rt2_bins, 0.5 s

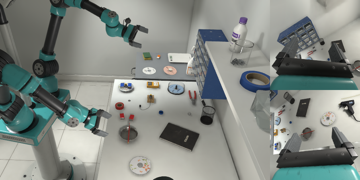R 589 -233 269, 77 26 -59, 11 -96 -27, 94. L 674 233 540, 98 -12 -17, -20 -82 -54, 94. Camera 914 -1098 1169, -17 79 -60, 98 22 2

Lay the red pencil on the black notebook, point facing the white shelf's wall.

0 128 128 128 128 128 128 0 130 132 184 64 98 142 0
